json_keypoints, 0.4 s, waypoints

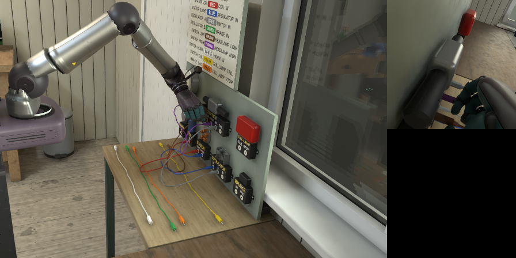R 645 -101 207, 35 -17 -92, -16 -98 12, 8, tips 17 31 106, 18 63 108, 6 44 73, -10 41 62, -22 40 57. Base. Camera -85 -1220 742, 49 78 -39, 86 -50 7
{"arm": {"points": [603.4, -80.0, 318.0, 647.5, -87.3, 205.7, 643.1, -114.3, 209.2], "thumb": [17.0, 31.0, 106.1], "index": [17.6, 63.5, 108.0], "middle": [6.2, 43.7, 72.8], "ring": [-9.7, 40.7, 62.4], "little": [-21.9, 39.6, 56.8]}, "base": [0.0, 0.0, 0.000]}

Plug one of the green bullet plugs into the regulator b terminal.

{"arm": {"points": [571.6, -73.9, 337.7, 617.0, -77.6, 225.4, 611.7, -111.1, 229.5], "thumb": [17.0, 25.9, 107.1], "index": [16.6, 67.6, 107.9], "middle": [6.0, 43.7, 74.3], "ring": [-9.7, 40.6, 65.7], "little": [-21.5, 39.4, 59.4]}, "base": [0.1, 0.2, 0.000]}
